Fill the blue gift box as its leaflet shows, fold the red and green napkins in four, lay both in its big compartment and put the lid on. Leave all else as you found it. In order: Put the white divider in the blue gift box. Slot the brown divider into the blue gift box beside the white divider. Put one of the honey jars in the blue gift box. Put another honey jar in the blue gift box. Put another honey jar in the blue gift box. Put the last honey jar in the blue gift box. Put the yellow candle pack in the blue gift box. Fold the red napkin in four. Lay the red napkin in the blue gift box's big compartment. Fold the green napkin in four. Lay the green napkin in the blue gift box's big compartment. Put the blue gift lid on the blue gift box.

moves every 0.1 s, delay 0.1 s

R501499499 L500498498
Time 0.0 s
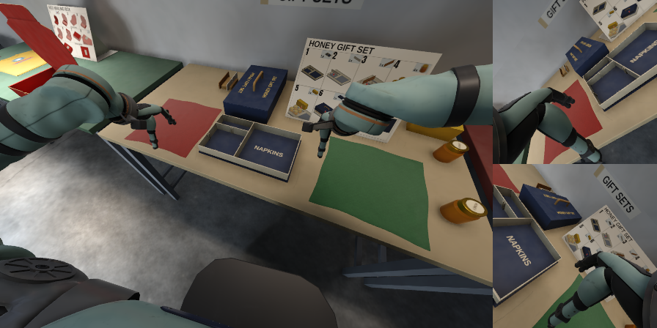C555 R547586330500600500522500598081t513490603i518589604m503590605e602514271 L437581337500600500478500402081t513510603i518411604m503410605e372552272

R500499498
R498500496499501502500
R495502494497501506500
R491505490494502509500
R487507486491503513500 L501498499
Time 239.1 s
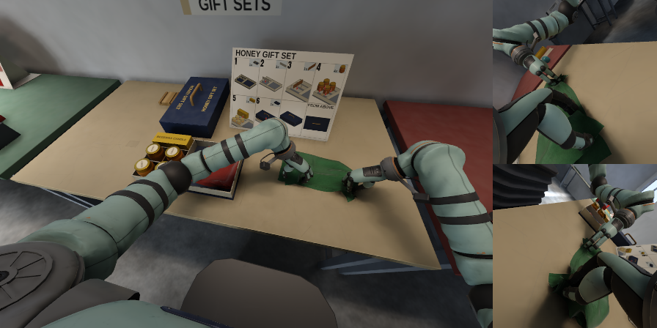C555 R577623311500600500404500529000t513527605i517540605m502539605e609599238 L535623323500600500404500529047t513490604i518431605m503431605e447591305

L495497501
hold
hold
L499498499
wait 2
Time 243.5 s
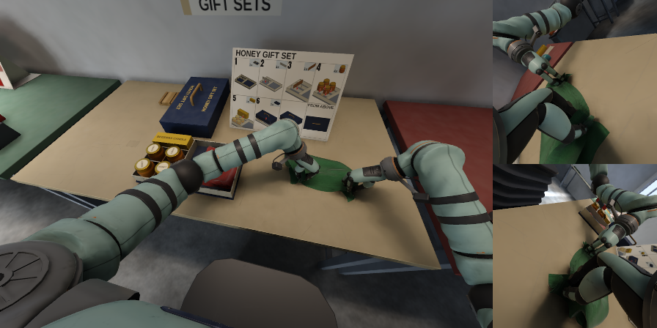C555 R578623311500600500404500529000t513527605i517540605m502539605e609599239 L544625324500600501404500528000t513474603i517461604m504462604e456589305

Li498517491m501509496
Lt502473490
R499498500 L498501499t502473489i497517490
R499493500 L498497499
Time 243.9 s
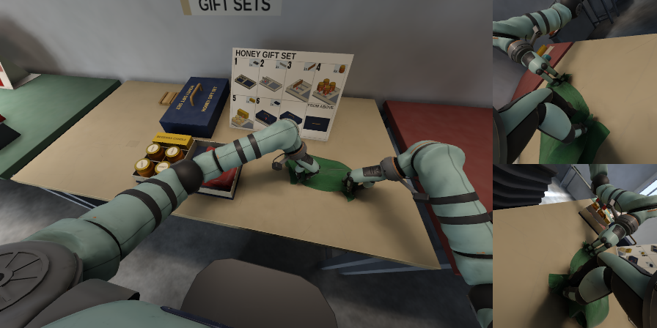C555 R578622311500600500404500529000t513527605i517540605m502539605e609599239 L544625323500600500404500528000t513474604i518461604m503463605e456589305

R499487501 L499492500t502472489i497518490
R500480503 L499483501
R501473505 L500475502
R502468507 L500469504
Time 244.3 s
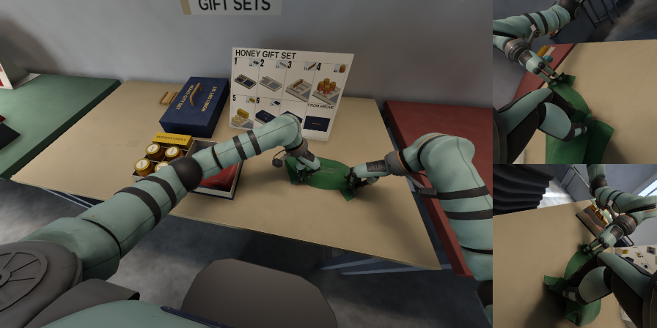C555 R578615313500600500404500528000t513527605i517540605m502539605e612594241 L544618324500600500404500528000t514473604i518460605m503463605e456586307

R502466508 L501465507
R502465509e505480517 L501463509
R502466511e503481518 L502463509
R503467512e503479519 L502464510
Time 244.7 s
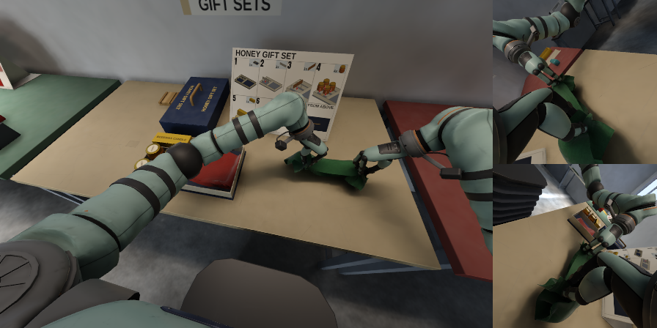C555 R579602316500600500404500528000t513527605i517540605m502539605e615587246 L545605327500600500404500528000t514473604i518460605m503463605e457579310

R504467513e502478519 L502464512
R503467515 L503465514
R503470515 L504467515
R503475513 L503472513
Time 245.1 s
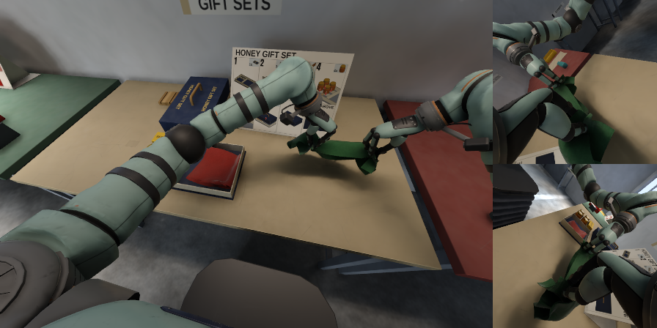C555 R581586324500600500404500528000t513527605i517540605m502539605e616574256 L547588334500600500404500528000t514473604i518460605m503463605e462565314

R502481510 L502478509
R501489505 L500488504
hold
hold
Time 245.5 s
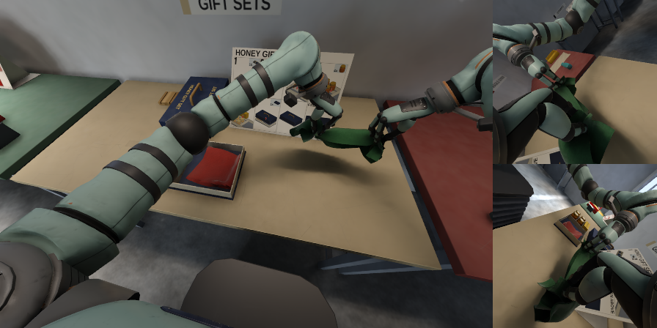C555 R582582327500600500404500529000t513527605i517540605m502539605e616570259 L548583337500600500404500528000t514473604i518460605m503463605e465561314

L499498499
hold
hold
L498499499
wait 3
R499509500 L499509500
R499520501 L499520501
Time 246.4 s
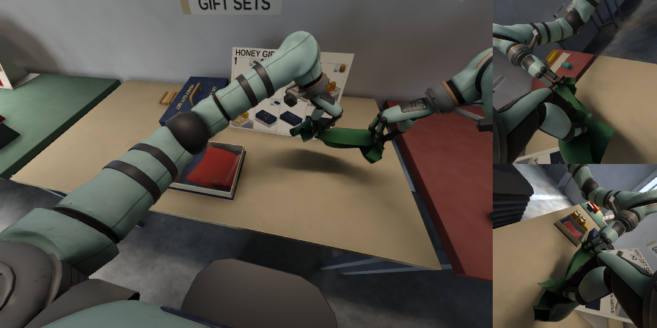C555 R582582327500600500404500529000t513527605i517540605m502539605e616570259 L548583337500600500404500528000t514473604i518460605m503463605e464561314

R499527502 L499527502
R500529502 L499529502
R499529500e490522497 L499529498
R498528495 L497527493
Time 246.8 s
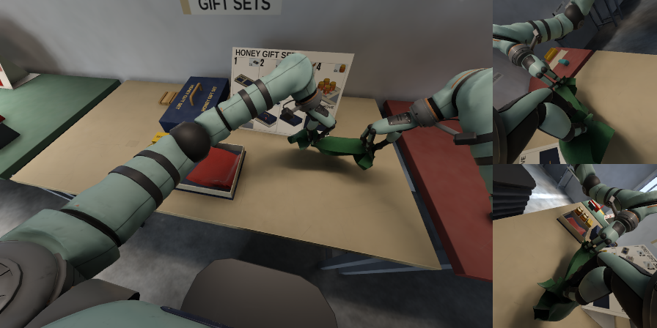C555 R582593328500600500404500528000t513527605i517540605m502539605e614577257 L548594338500600500404500528000t514473604i518460605m503463605e465567312

R495524486 L494522485
R492518478 L492517477
R491514473 L491514473
R491513472 L491513472
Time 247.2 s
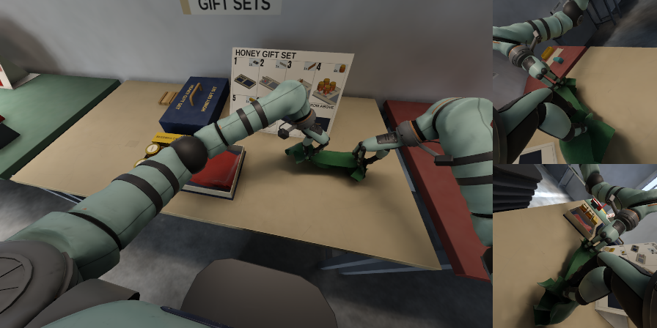C555 R581605322500600500404500529000t513527605i517540605m502539605e613586251 L546605332500600500404500528000t514473604i518460605m503463605e460576311

R491513472e500516477 L491513473
R492514473 L491514473
R492515473 L491514473
R491515473 L491514474
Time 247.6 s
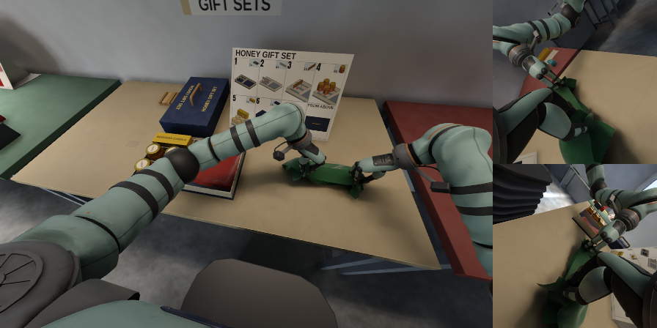C555 R578612311500600500404500529000t513527605i517540605m502539605e614593240 L543612321500600501404500528000t514473604i518460605m503463605e453584309

R491514474 L492513475
R492512476 L492512476
R493511477e496511480 L492511477e492515490
R493509478e495511481 L492509478
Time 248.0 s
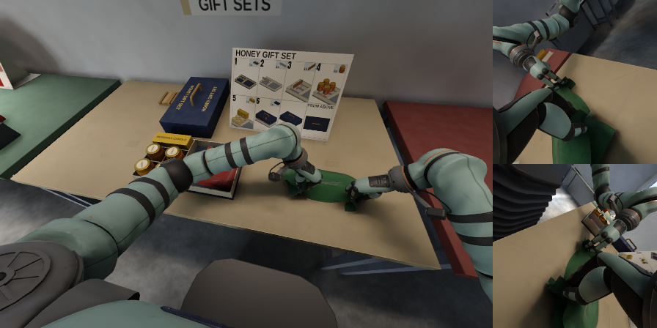C555 R574618300500600500404500529000t513527605i517540605m502539605e614597229 L540618310500600501404500528000t514473604i518460605m503463605e448590305

R493507480 L493508480
R494506484 L495506484
R496503490 L497502491
hold
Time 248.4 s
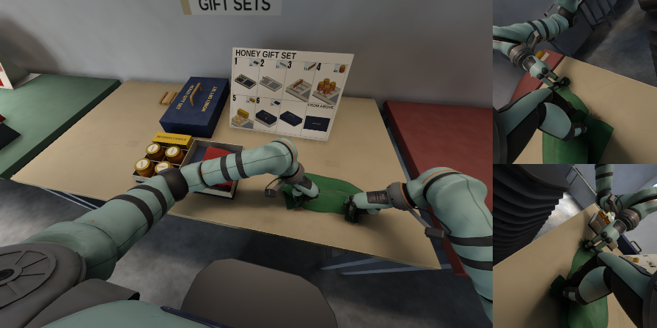C555 R572622291500600500404500529000t513527605i517540605m502539605e612601221 L537622301500600501404500528000t514473604i518460605m503463605e445595302

L499499499
hold
hold
hold
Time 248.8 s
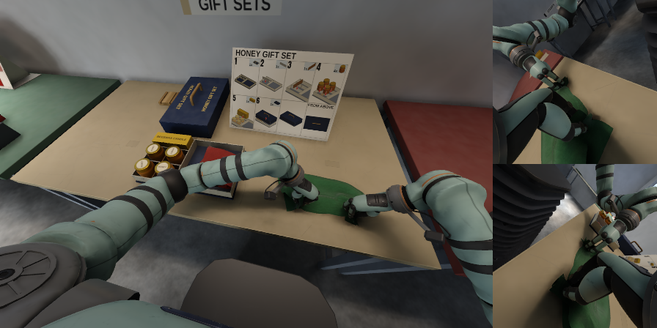C555 R572623290500600500404500529000t513527605i517540605m502539605e612601220 L537623301500600500404500528000t514473604i518460605m503463605e445595302

R499502499 L499502499
R499505499 L499505500
R499503499 L499504500
hold
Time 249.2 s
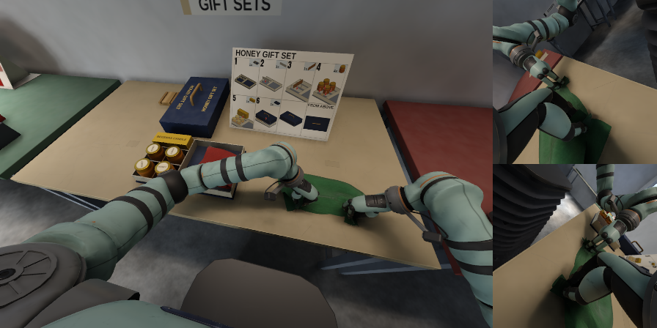C555 R572624290500600500404500529000t513527605i517540605m502539605e612602220 L537624301500600500404500528000t514473604i518460605m503463605e445596302

Lt502473488
hold
R500500500i499488494 L498500499t502474489i497518490
R501500499t501512496i500497498m501502499 L497500500t501484494i499507496m501499498
R503500499t500495500i501518503m500518502 L496500500t499504500i500487501m500485501
R504500498t500482500i500529501m500529501 L495500500t499519501i500472501m500469501
